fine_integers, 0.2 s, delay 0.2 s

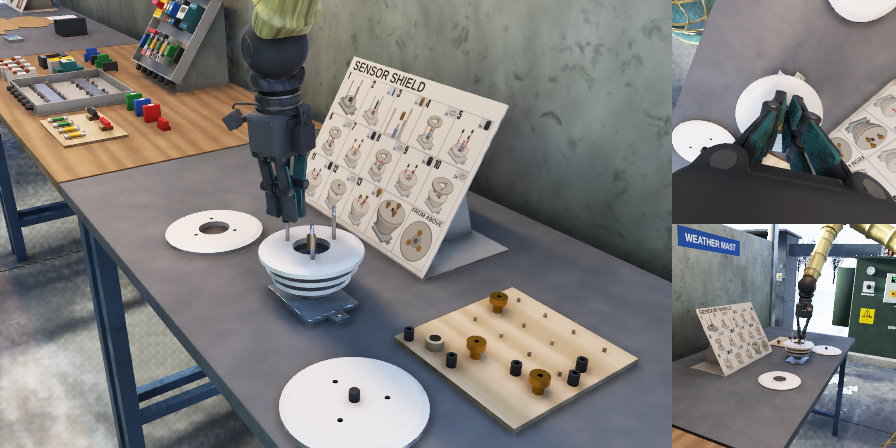R 619 -299 148, 4 -1 -100, 99 -10 5, 7. Camera -137 -812 555, 78 44 -43, 49 -87 0
61905,-29917,14848,23032,20832,438,706

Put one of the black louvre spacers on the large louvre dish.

62043,-29945,12212,23270,21046,-12,45
